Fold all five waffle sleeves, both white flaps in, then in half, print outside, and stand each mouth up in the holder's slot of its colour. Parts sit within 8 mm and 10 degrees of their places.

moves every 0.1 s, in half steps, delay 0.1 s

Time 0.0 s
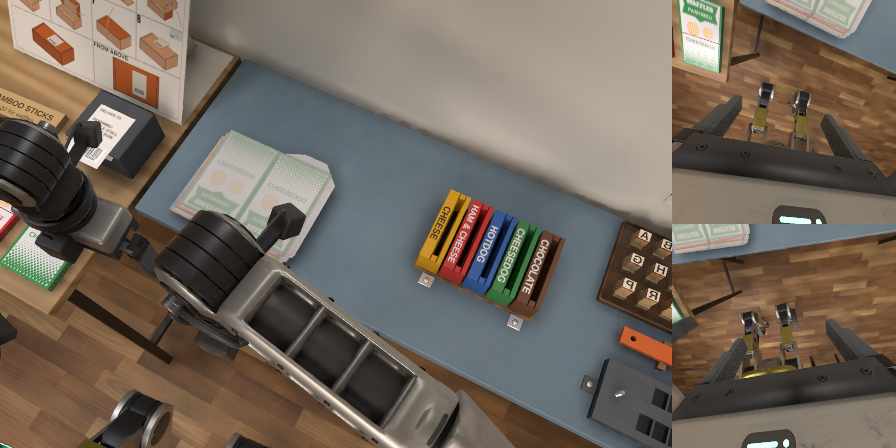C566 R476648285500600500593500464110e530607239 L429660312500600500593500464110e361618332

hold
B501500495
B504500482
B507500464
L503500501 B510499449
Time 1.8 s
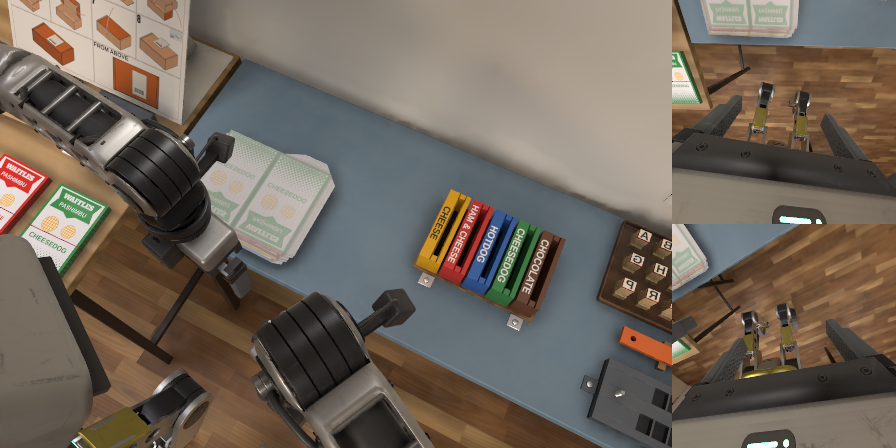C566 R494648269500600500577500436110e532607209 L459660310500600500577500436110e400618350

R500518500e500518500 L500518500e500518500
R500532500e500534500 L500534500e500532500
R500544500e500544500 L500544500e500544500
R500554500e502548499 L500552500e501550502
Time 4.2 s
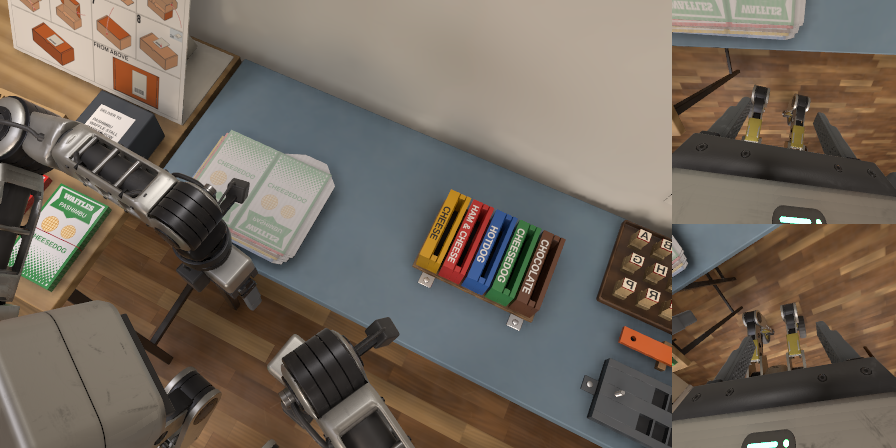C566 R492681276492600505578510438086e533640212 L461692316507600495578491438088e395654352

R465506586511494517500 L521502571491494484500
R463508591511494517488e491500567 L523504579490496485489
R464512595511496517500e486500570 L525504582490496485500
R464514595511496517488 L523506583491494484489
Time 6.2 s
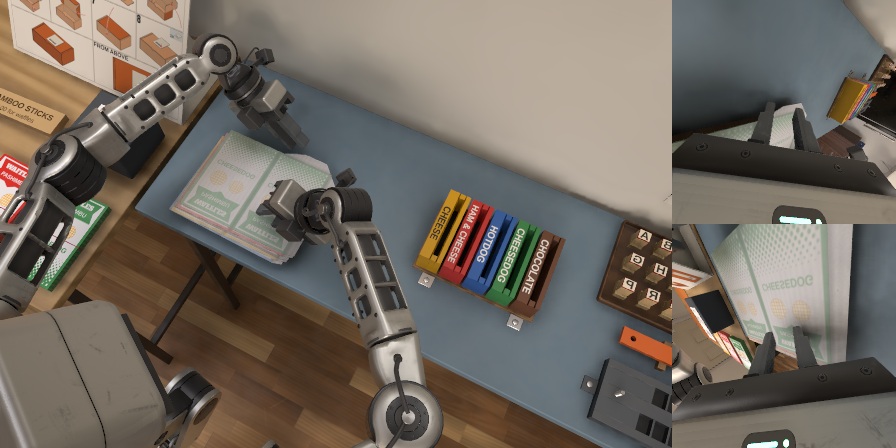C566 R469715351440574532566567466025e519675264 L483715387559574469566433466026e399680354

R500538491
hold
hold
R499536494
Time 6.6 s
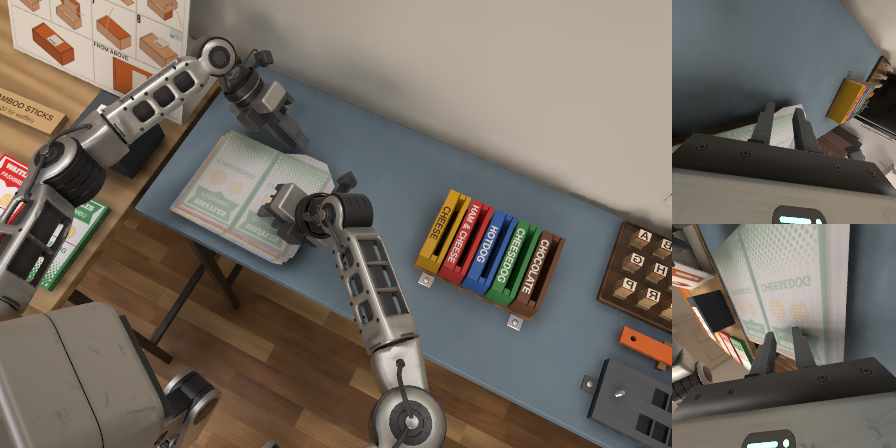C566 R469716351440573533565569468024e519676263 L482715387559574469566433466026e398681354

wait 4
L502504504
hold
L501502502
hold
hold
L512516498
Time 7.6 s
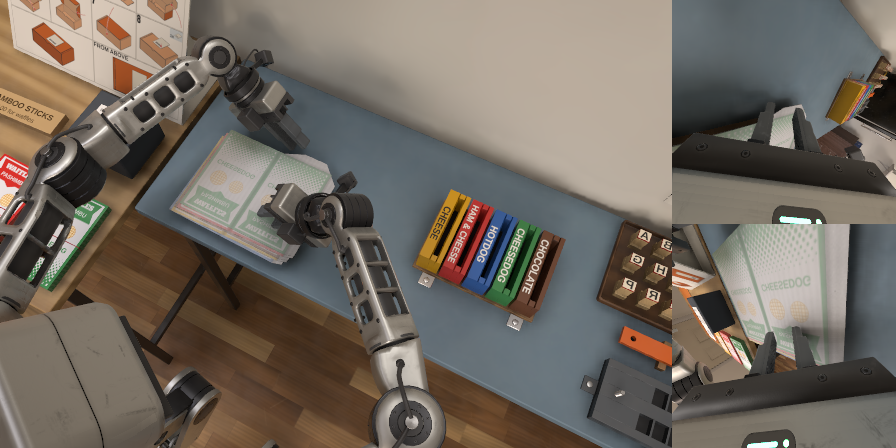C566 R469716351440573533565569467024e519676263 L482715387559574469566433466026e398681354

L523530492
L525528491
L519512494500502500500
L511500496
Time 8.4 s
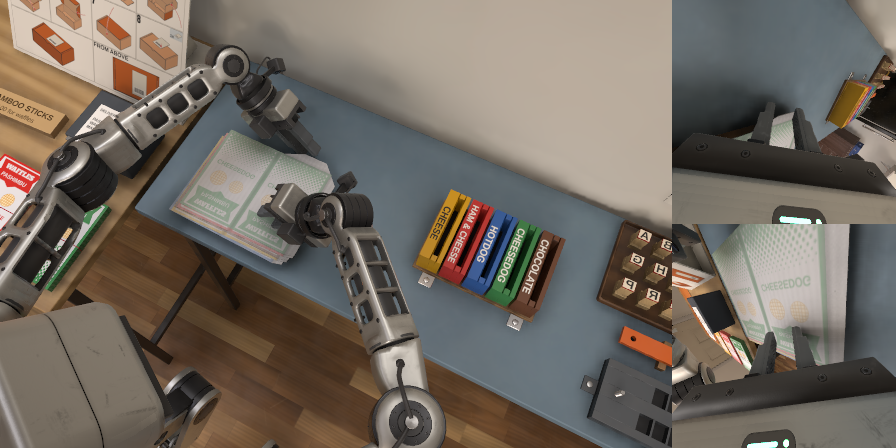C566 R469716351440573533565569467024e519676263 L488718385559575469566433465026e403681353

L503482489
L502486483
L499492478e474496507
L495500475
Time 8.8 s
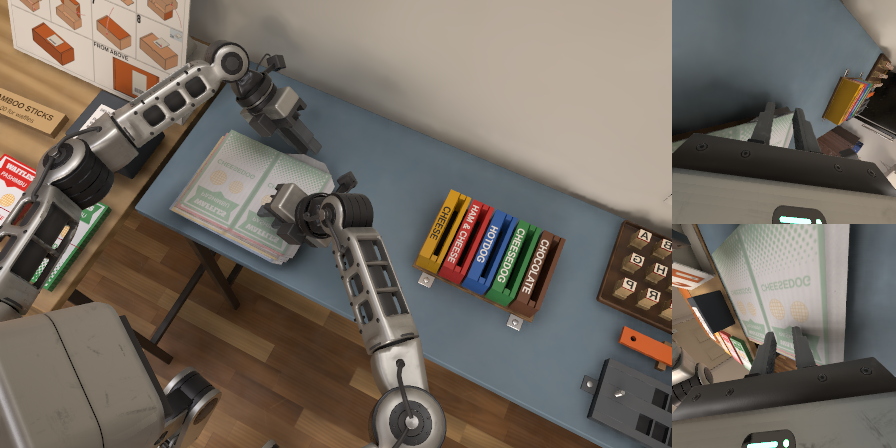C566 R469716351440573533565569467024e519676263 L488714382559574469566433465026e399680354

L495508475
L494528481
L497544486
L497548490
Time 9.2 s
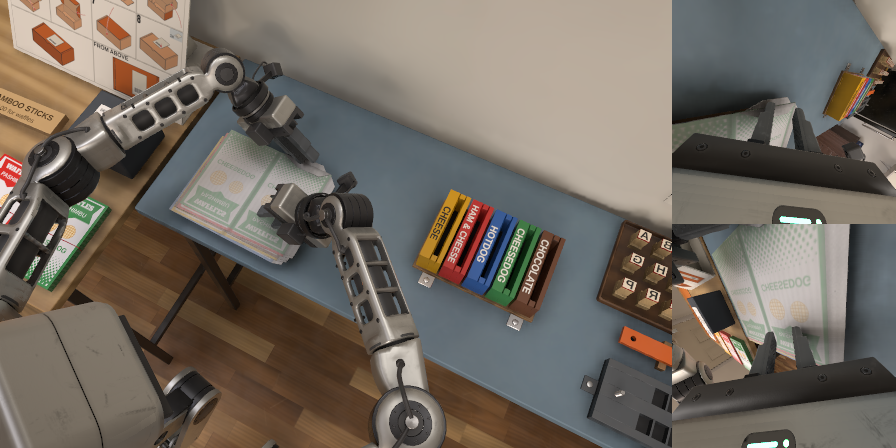C566 R469716351440573533565568467024e519676263 L487715379560574470565433465025e394682355

L497554490
L497554490
hold
hold
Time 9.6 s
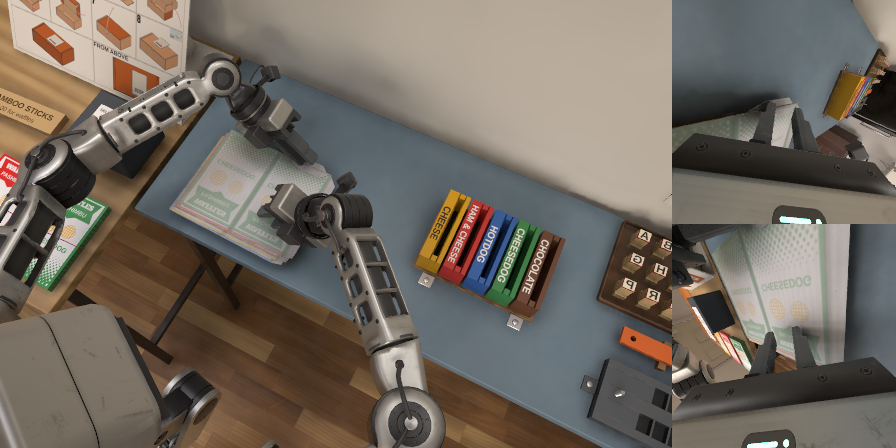C566 R469716351440573533565568467024e519676263 L487715379562573471563431465023e394683355

L501526493
R500534496 L502500495
R501522497 L505488502
R500510500 L507482512
R500500500 L510488522
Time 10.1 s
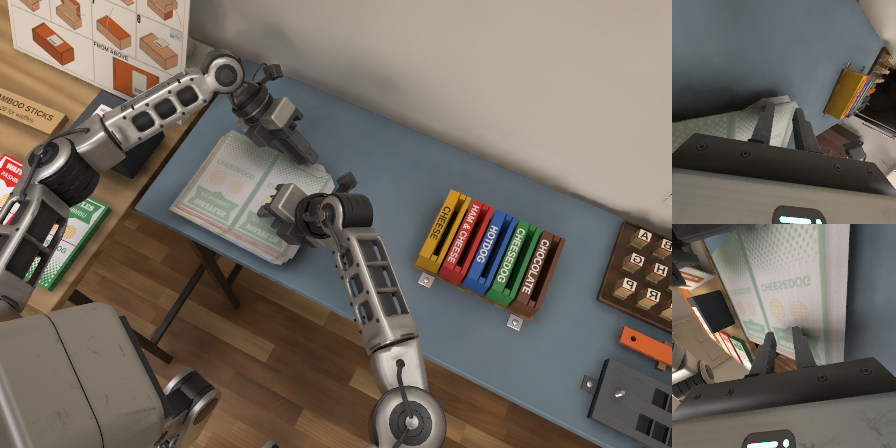C566 R469715351440573532565568466025e519675263 L487714379559574469566433465026e397681354

R500490500 L509500520
R497482495 L504512511
R494478485 L494514501
R495486478500500500500 L482512485
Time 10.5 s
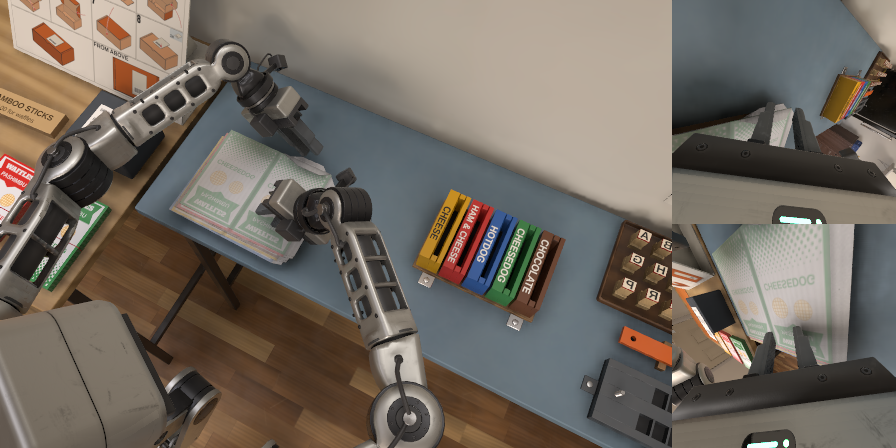C566 R469713350441574531566567466026e519673263 L488714382559574469566433465026e400680353

R496494477501500502500 L473506472e443506513
R496496472502500504500e522494474 L472502470
R499498469502500504500 L474500473
R499498466502500504500 L477500474
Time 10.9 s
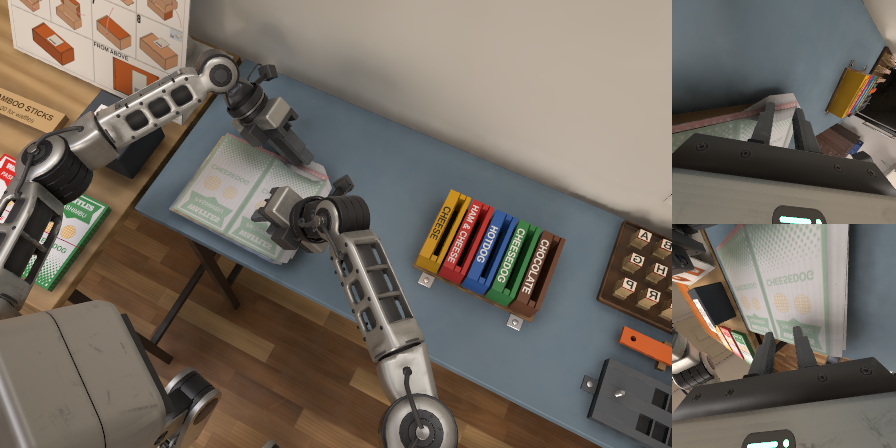C566 R468711345440573532565568466026e524672258 L483715377559574469566433465026e389681355

R499500466 L476502477
R501500465502500504500 L476502477
R504502466500500504500 L478500480
R506504465500500504500 L489490488
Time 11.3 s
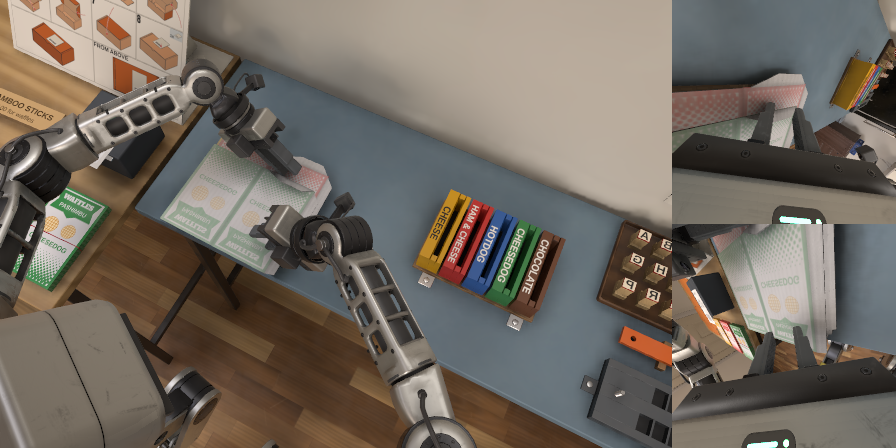C566 R468711337438571533563570467026e529673251 L478714372559574469566433465026e381682356

R507504467 L495480496500500500493
R509506467502500504500 L479482482
R510508469 L456492462500500500494
R511508471502500504500 L446502443
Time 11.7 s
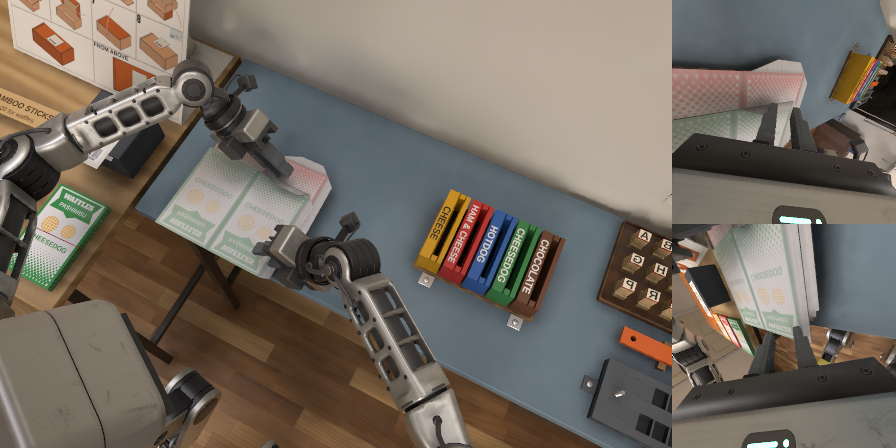C566 R470712330436569534561572468026e533674244 L474711368559574469566433465013e374681356

R513508474 L448510431
R515510478502500504500 L458514432
R512510484 L469518444
R507506492 L484520468
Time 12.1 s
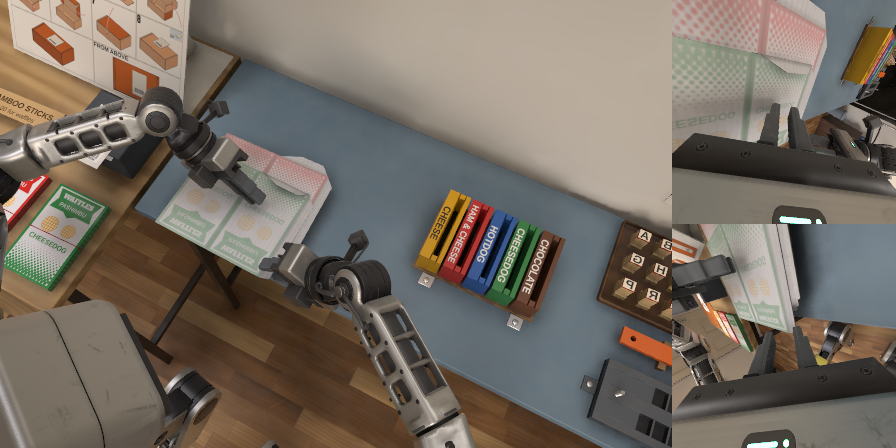C566 R473713325435567535560574469026e535677238 L464713354559574470566433465013e361683353

R501502497 L493524488
L496532497
L496540497e495504498
Re500496500 L496542497e497504499
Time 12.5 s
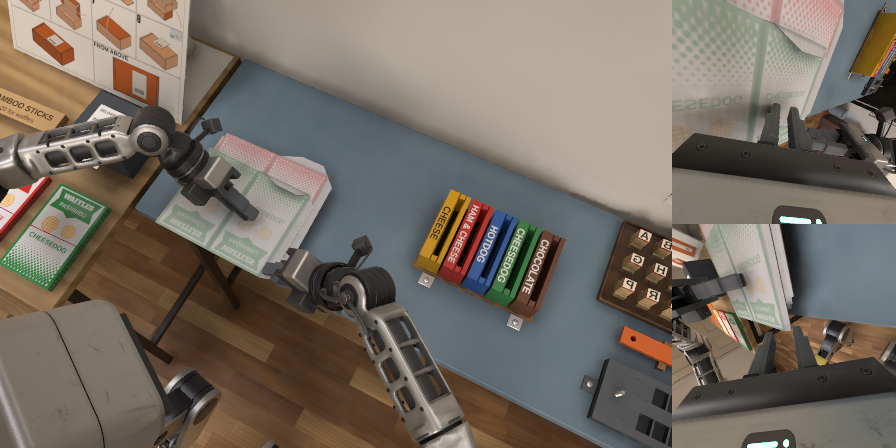C566 R473714324435567535560574469026e535677238 L462717352561573470565432465011e359683352

hold
hold
hold
hold
hold
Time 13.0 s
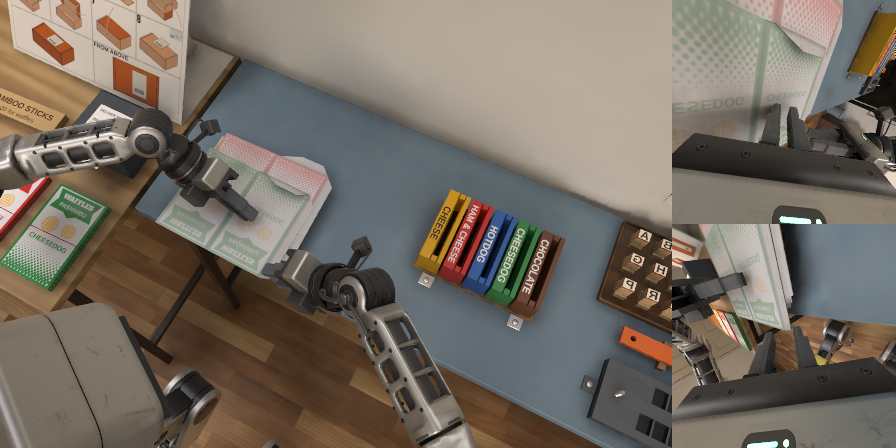C566 R473714324435567535560574469026e535676238 L462717352562573470564431465010e358683352

R503502505
hold
hold
hold
R487518509
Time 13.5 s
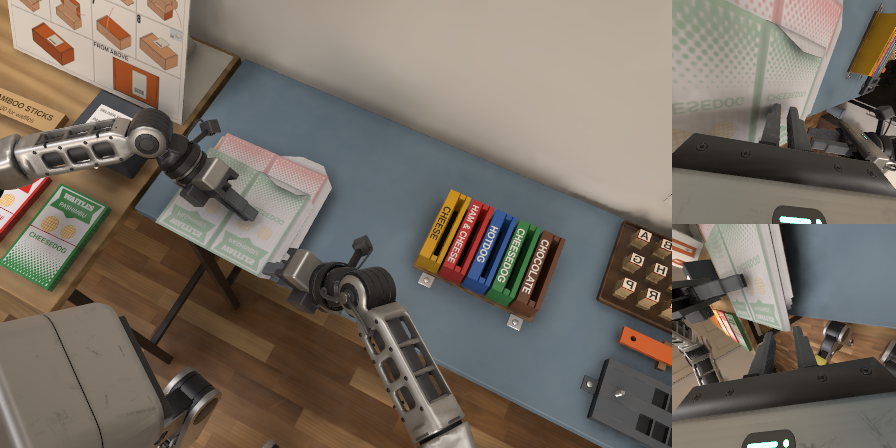C566 R473714324435567535560574469026e535676238 L462717352562573470564431465010e358683352

R475530516498502501500
R475526516
R483514511500502500500
R490500508
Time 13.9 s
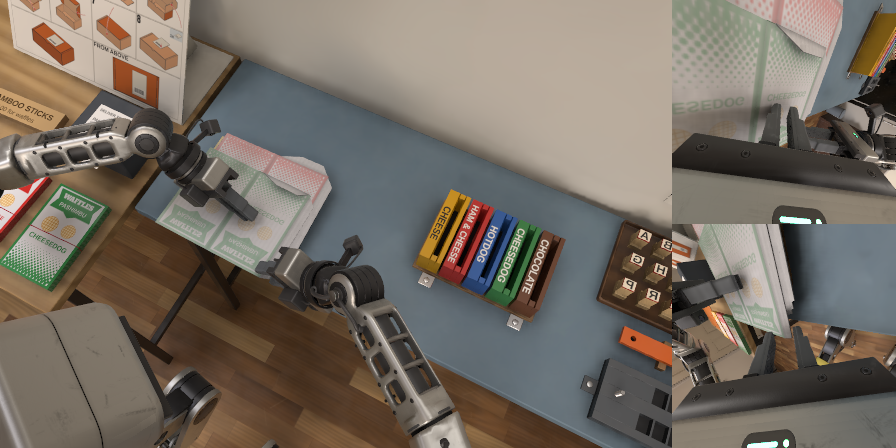C566 R469718327435567535559574468026e534678242 L462717352562572470564431465010e358683352

R496490505
R497484504
R497484504
R499486510
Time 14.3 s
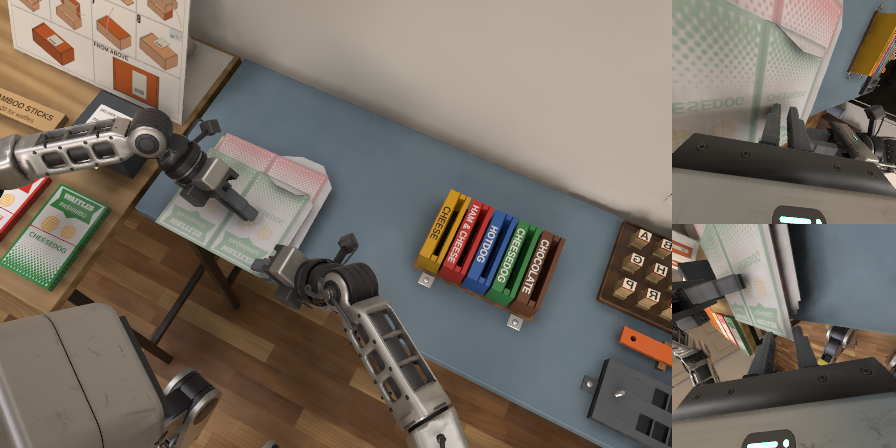C566 R468716327435568536559574468026e533677242 L462717352562573470564431465010e358683352

R502490517
R513494532
R522496547
R527498558
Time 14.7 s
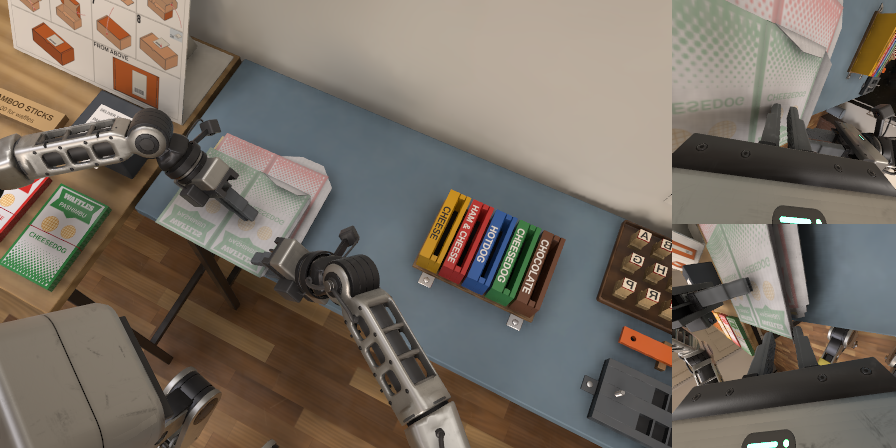C566 R469714331435568535560574468026e532677246 L462717352562573470564431465010e358683352

R526500559501500502495
R517502548
R511504537501502502495e484500525
R503506526 L497538495498502508500
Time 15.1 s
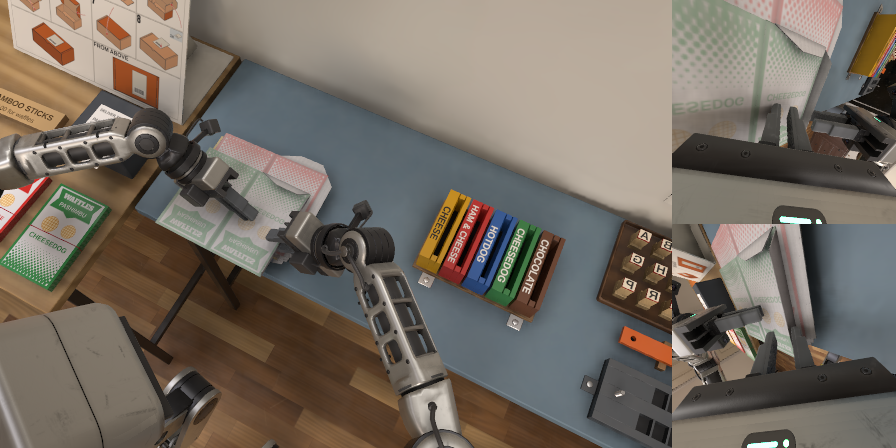C566 R474714341435567535559574468017e527678253 L462717352562573470564431465010e358683352

R495508516500500500495
R488510511500500500500
R489514509
R493526504
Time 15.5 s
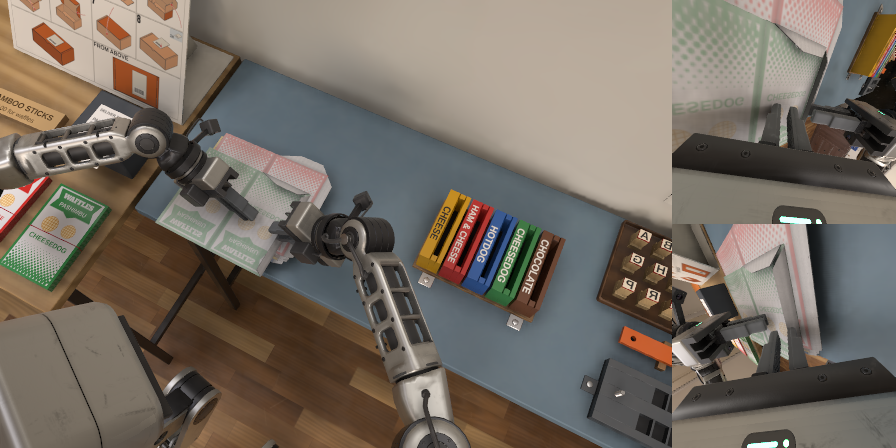C566 R473715344435567536559574468012e526678255 L462717352562573470564431465010e358683352

R495540498 L498536496
R498544496 L499518498
R497546495 L498498501
R497546495 L488482507
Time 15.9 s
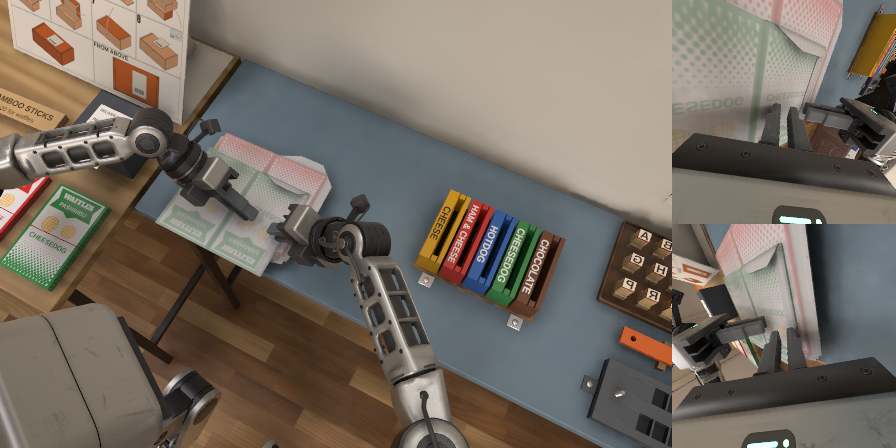C566 R473716344434565538558576470010e526680254 L462716352561573470565432465012e359683353

R497546495 L470472512500502504520
L450472505504500507500
L429480491506500515521
L416484485508502518500
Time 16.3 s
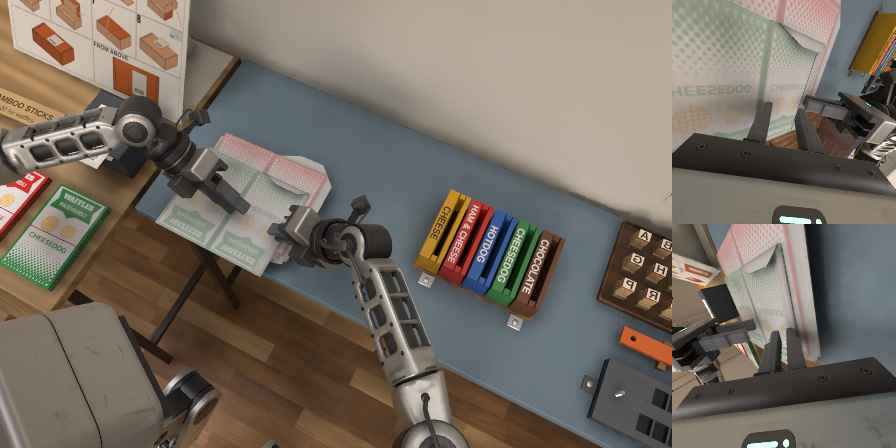C566 R473716344434565538557576470009e527680254 L454711352557577471568436464047e352679351

L412488485508502518517
L409496489507502517500
L412506494506502515500
L428520501503502510500
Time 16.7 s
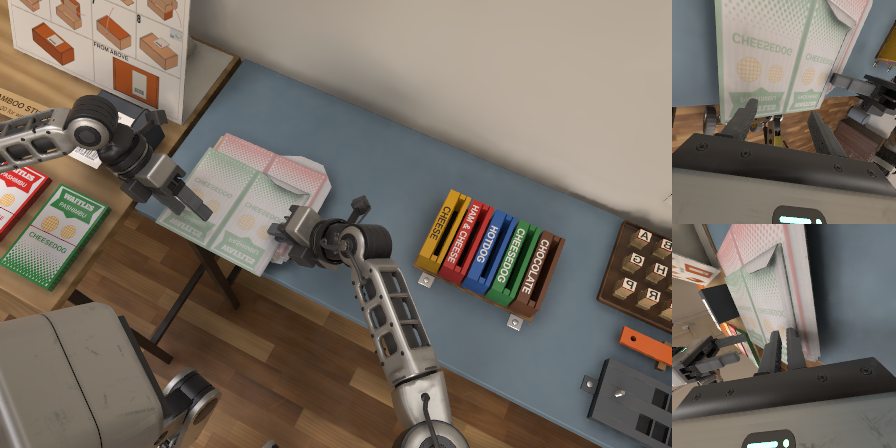C566 R473716344434565538557576470009e527680254 L434709349546585475575448459070e339675344

L452528508
L475522509
hold
hold
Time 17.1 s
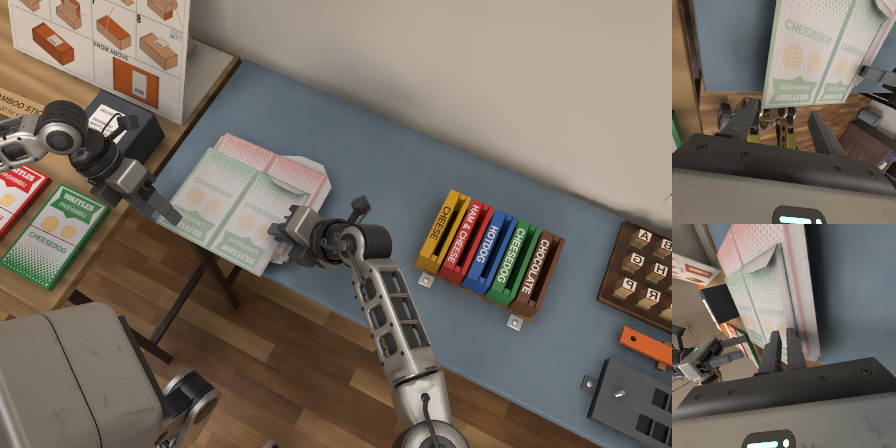C566 R472716344434565538557576470009e527680254 L425713350544587476576450459070e334675340

hold
R498538496 L506516499
R498532496 L513530495500498500500
L517528493
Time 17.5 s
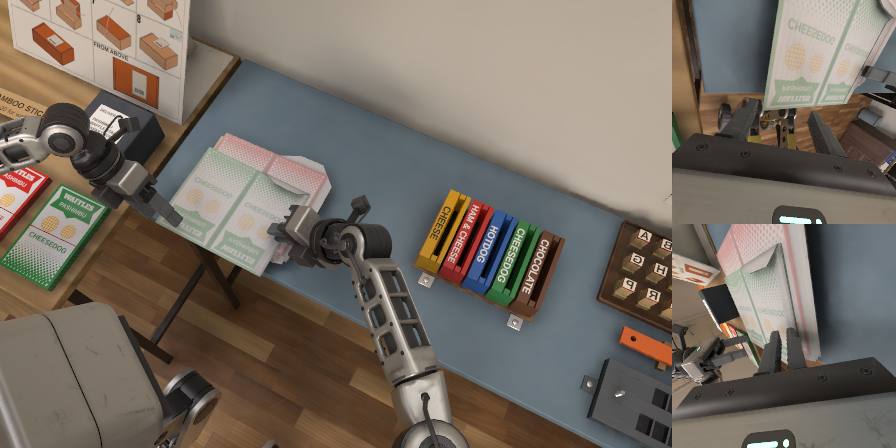C566 R472716344434565538557576470010e527680254 L426716349544587476576450459070e334675340

R498532496 L517516493
L511500496
L506488499
L504474500497500495500
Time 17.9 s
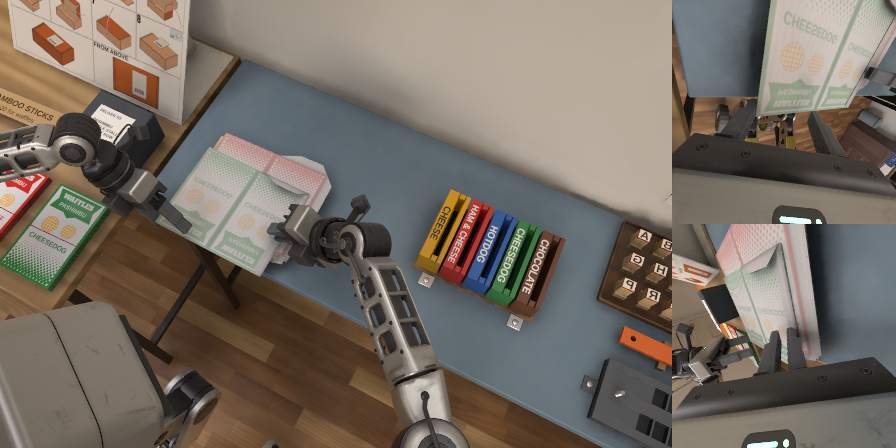C566 R472716344434565537558576469010e526680254 L429716348544587476576450459070e336676341

L508462498494500489500
L515444494492500486500
L524428489491500484500
L537424484491500484500
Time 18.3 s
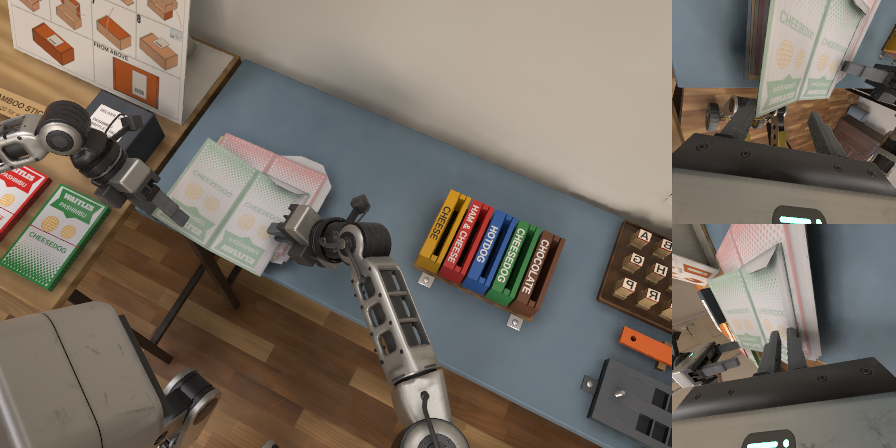C566 R472716344434565537558576469010e526680254 L432704346552581472571441462070e336675341

L548432480492500486492
L554446474493500488500
L556464474493500488488e533496523
L560482472492500486500e531498519
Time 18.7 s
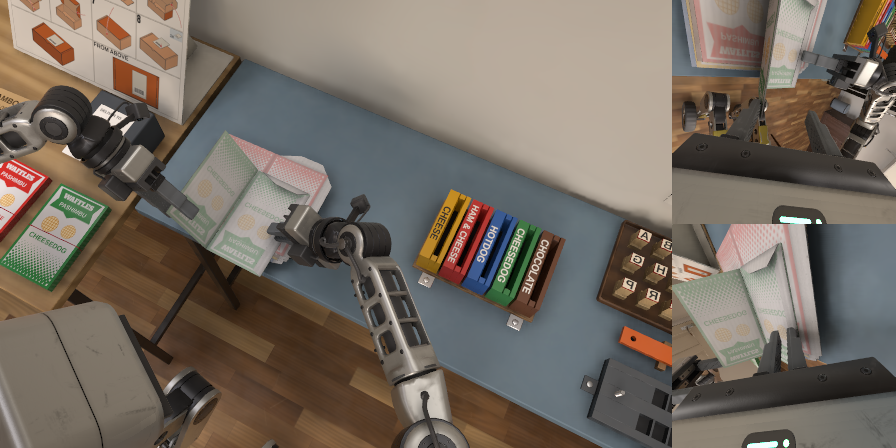C566 R472716344434565537558576469010e526680254 L442692341559574468565433465050e343674346

L561498471491500484488e529504516
L560516472491500484500
L558530473492500486488
L556538481494500489500
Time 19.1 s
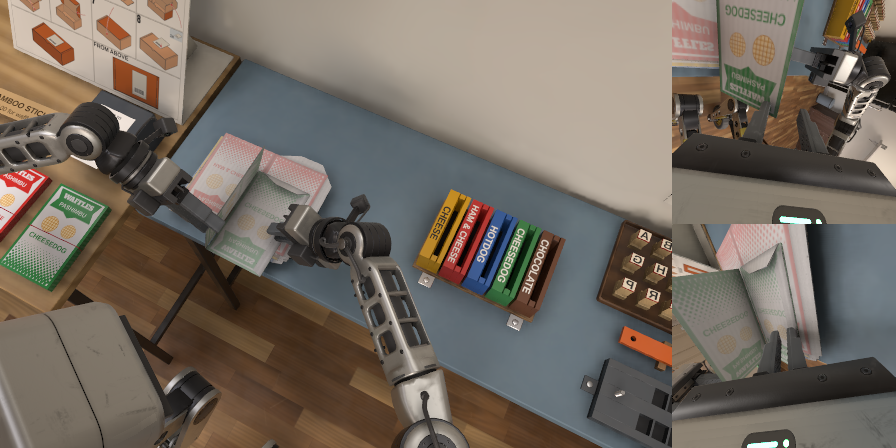C566 R472716344434565537558576469010e526680254 L455694334567565464558424469026e349676349

L550544491495500491491
L531554519
L511560549499500498492
L498554570
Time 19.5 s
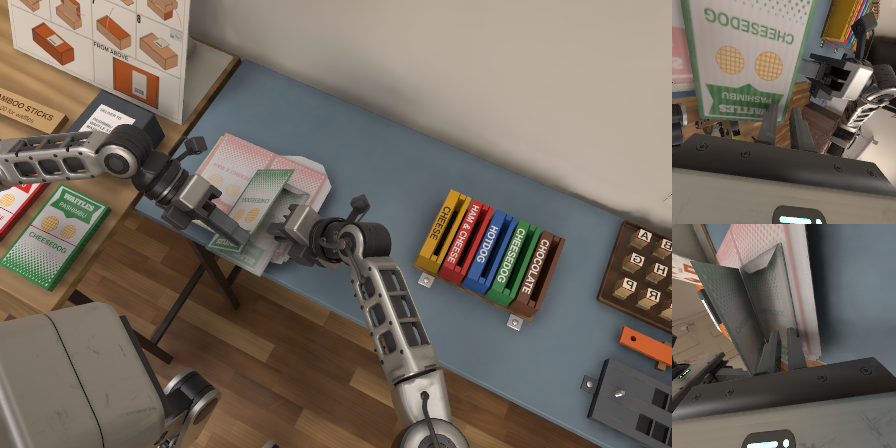C566 R472716344434565537558576469010e526680254 L462704337569562463554421471008e353681351

R498530496 L491544574500500500491
R496514502 L486534562
R496498505 L487526546
R499492503 L489516526
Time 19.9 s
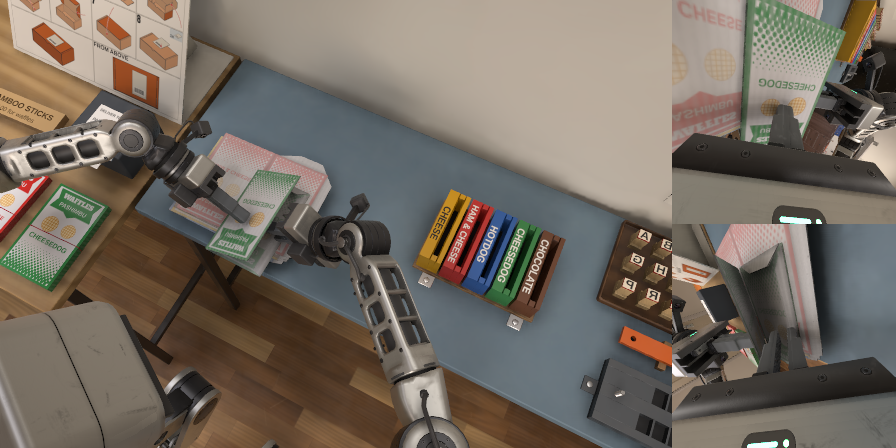C566 R472716345435567536558575468012e526679255 L460712350569561462554421471000e353684350

R507488492 L496508509
R528482459504500507500e530498456 L502506499
R539480430508498514513e548512421 L505510497
R525488429513498523500e543530417 L507514496
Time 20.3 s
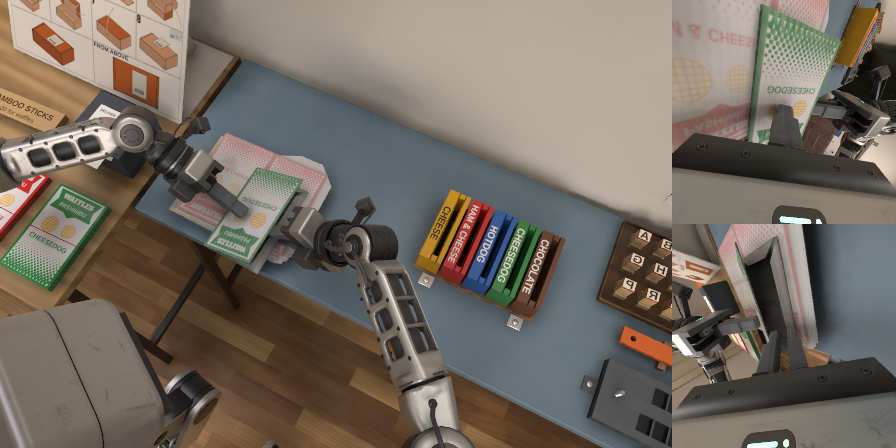C566 R477712337432563537555578470017e531679246 L460714351569562463554421471000e353684350

R496496443514498529520 L505518497
R478500455516500532500 L503530496e500502500
R472502463517500532513 L498542496
R472508479517500532500 L495542496
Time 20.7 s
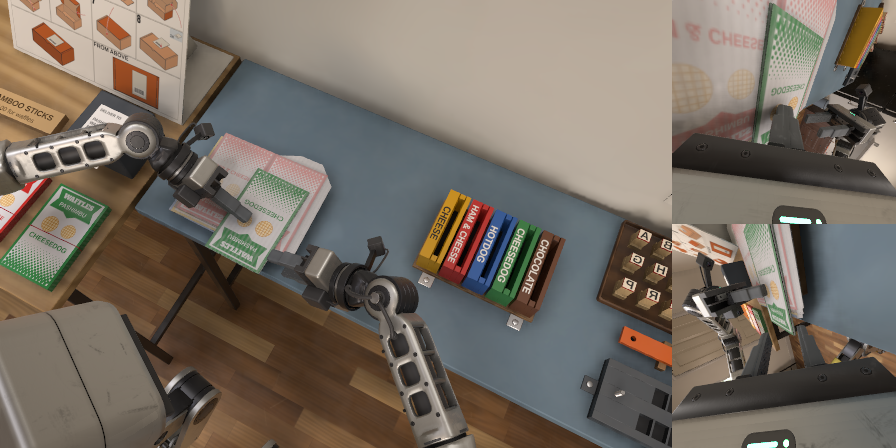C566 R473711326420541543536591481050e535690233 L461717351571560463553420470000e353685350

R477512495515500531500 L495546496
R485510502508500518500 L495546496
L495546496
hold
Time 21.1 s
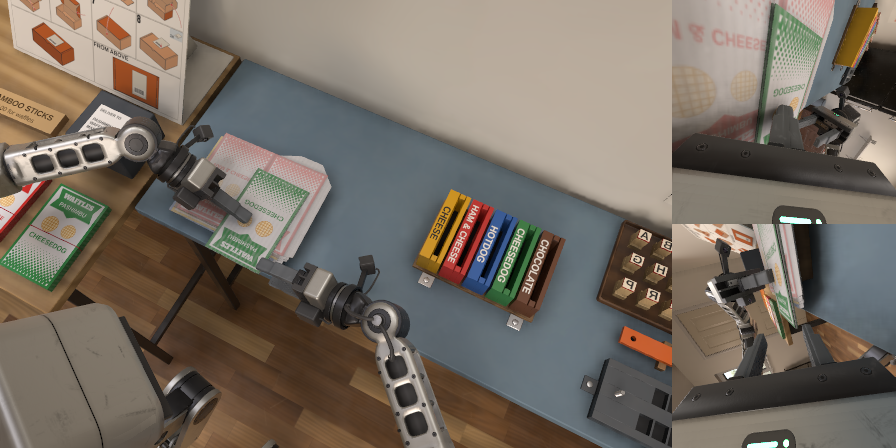C566 R470713325415526546523596488050e533699230 L461717351572558463551419471000e352686350

hold
R482508517 L496530497
R462514530 L499516498
R456514529 L499504498
R468510520500502500460 L498490501
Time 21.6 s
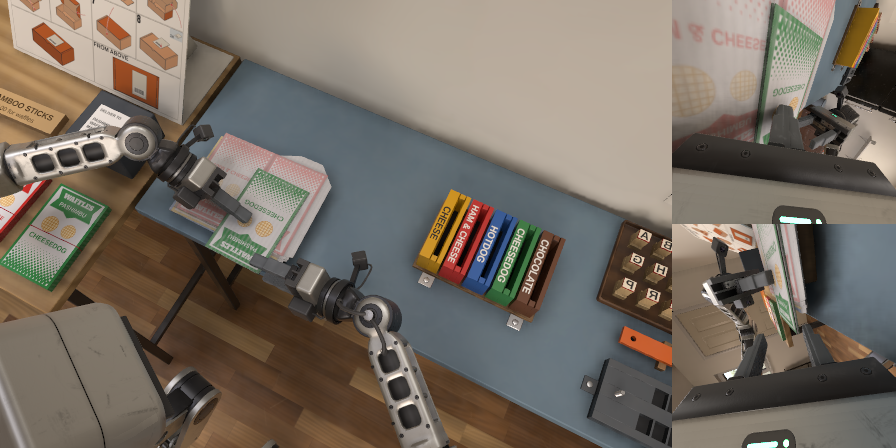C566 R464714329415526546523596487050e531700235 L461717351571560463552420471000e353686350

R481500511500502500460 L491472505
R491492505500500500461 L486458508
R496492502 L489470504
hold
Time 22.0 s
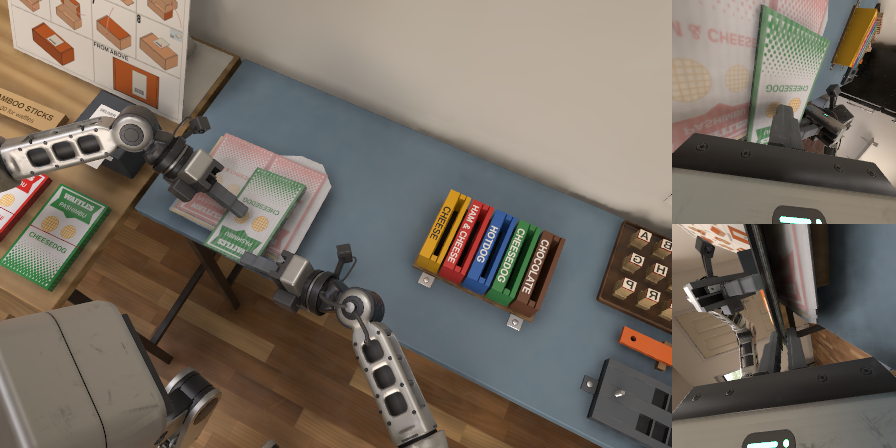C566 R461714331415526546523597488004e530700237 L459711352569562463554421471000e352683350

hold
L501500502
hold
hold
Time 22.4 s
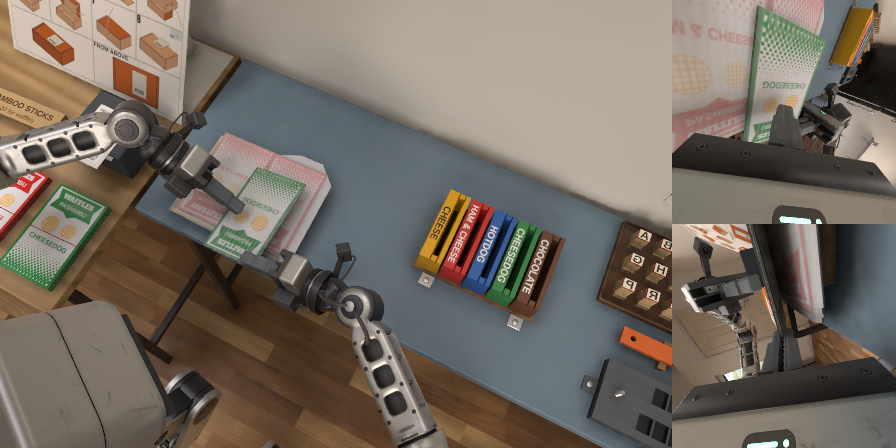C566 R461713331415526546523597488004e530700237 L458710352569562463554421471000e352683350

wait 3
L499500498
hold
hold
L500502500
hold
R502500499498502501500 L495498503
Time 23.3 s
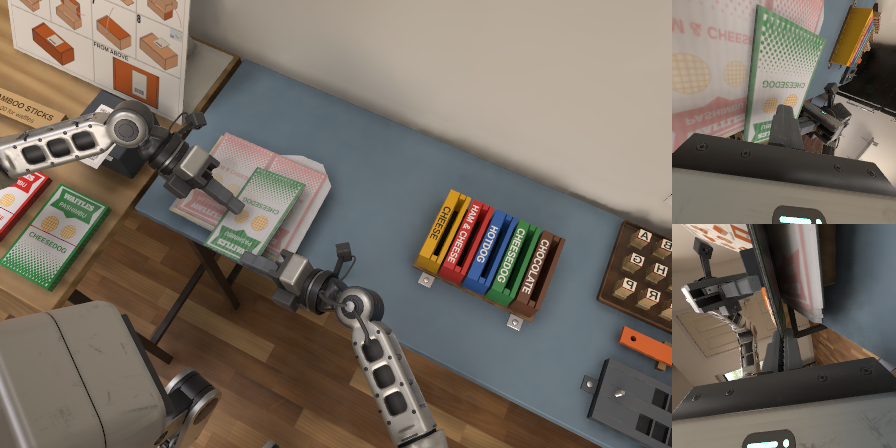C566 R461714331415526546523597488004e530700237 L458710352569562463554421471000e352683350

R505480497495508507500 L465482519
R513452495490514515500e516476480 L436464538500500500510
R530424492488524523500e525466463 L444464543501500502506
R555412492486534528500e529462445 L469476540
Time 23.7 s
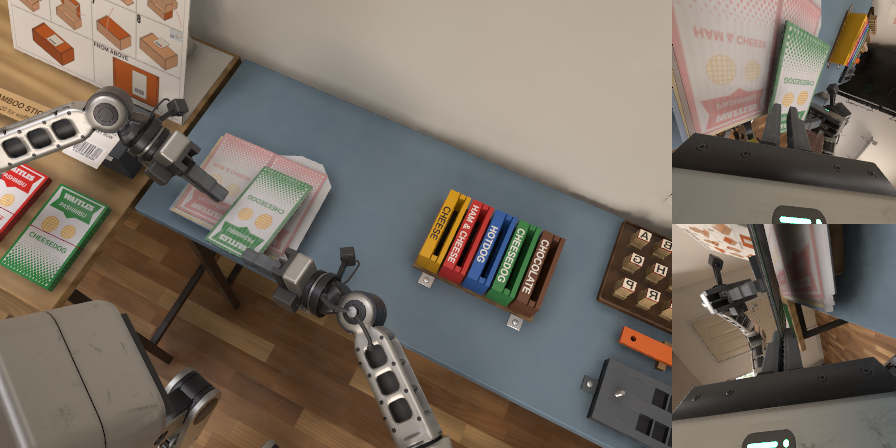C566 R464704330418520554511597480004e534696233 L449704358569562463555422470010e346681348

R576414492487538530500e528464434 L490486540500500504497
R585420492489540529500e524462432 L499488544502500504507
R594430492490540531500e519466430 L509494545503500505500
R599436493491540530500 L514496542
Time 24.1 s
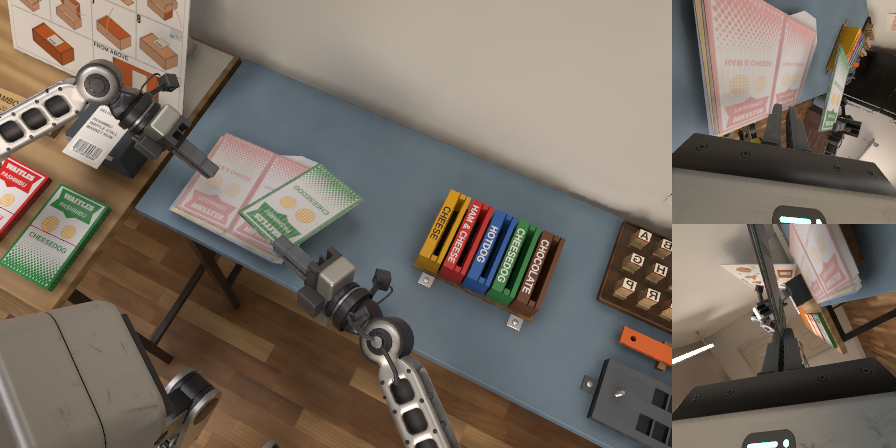C566 R482687328434509575482594472004e539688218 L448702367567564464557424470008e351680350

R605442495491542530500 L521500541502498504500
R607446496494542531500 L524502539502498504504
R611450494495540532500 L529504536503500505500
R612454493496540534500 L531506535503500505500
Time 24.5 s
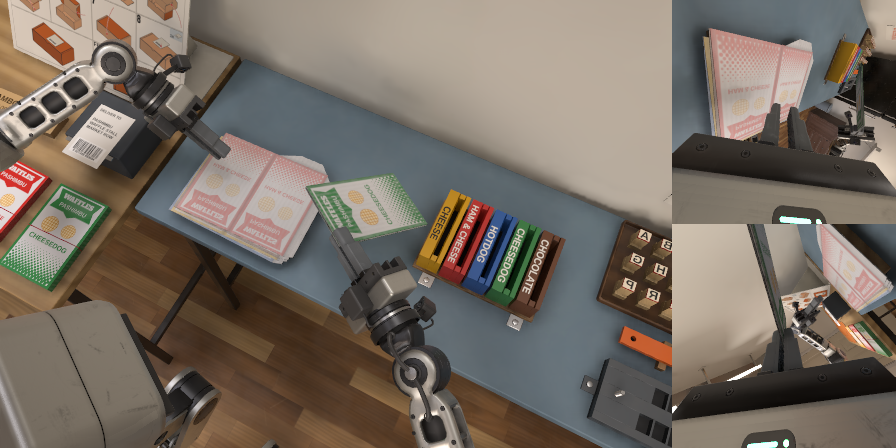C566 R505675327459501591453585478004e540681206 L453702376565567465559426469012e360680353

R613458494499540535500 L534506532
R615462493500540537500 L534508529502498504504
R618466494501540538500 L538510527503498505500e548490508
R620468493503540542500 L539510524502500504503
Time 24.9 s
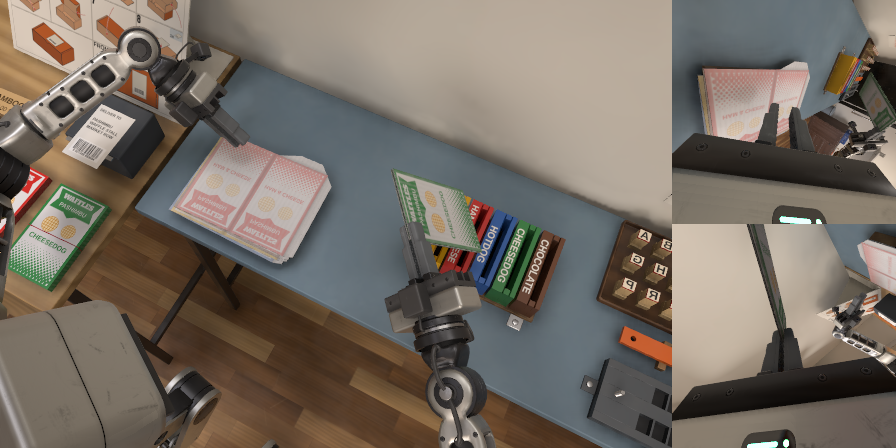C566 R530666325488494599427568495004e539674199 L461704382564569466562428468016e371679356

R615476493504540544500 L540512519502500504500
R612482493505540545500 L542514513502500504500
R606488494507538546500 L544514510504500503500
R596496495507536546500 L544514505504498503505
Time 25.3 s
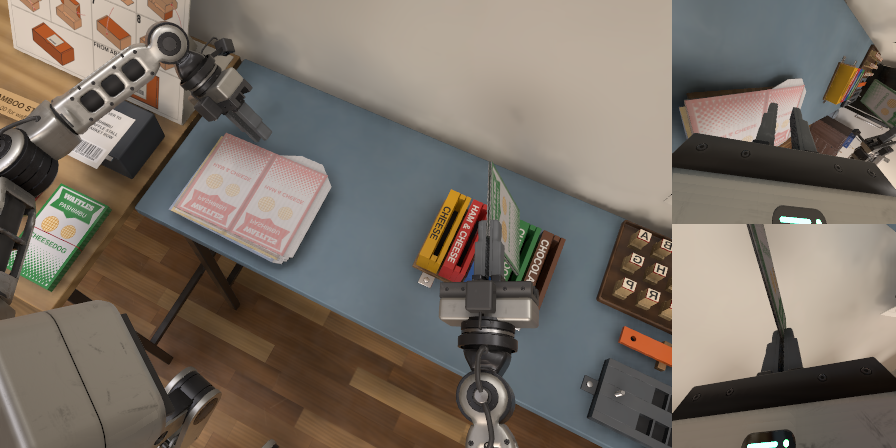C566 R555662323520491598411539521004e539669198 L470706385562571467563430467019e383679356

R583508497506534549500 L541514500502498504500
R568516499506530549500e503496521 L537512496502500504500
R547522502504524541500 L528510493503500505500
R526520502502516529500 L521508493
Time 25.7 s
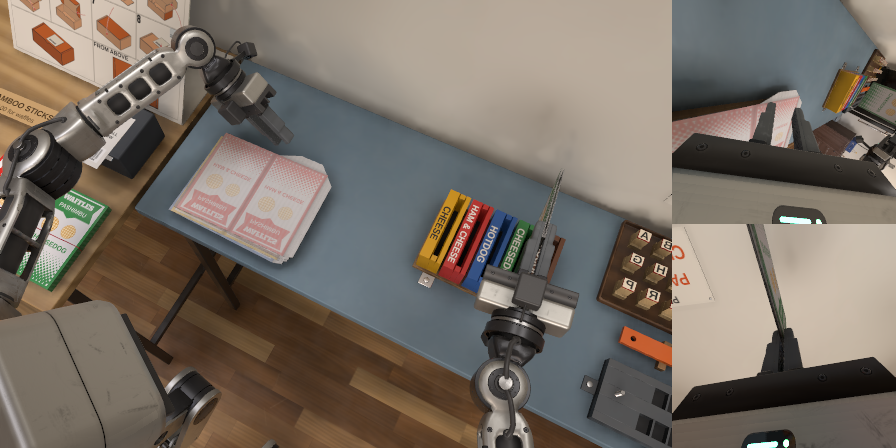C566 R569665323543498590410506543004e540667201 L478709385560574468565432466024e391678355

R510510501502508515500 L511504496
L504502498501500502503
hold
hold
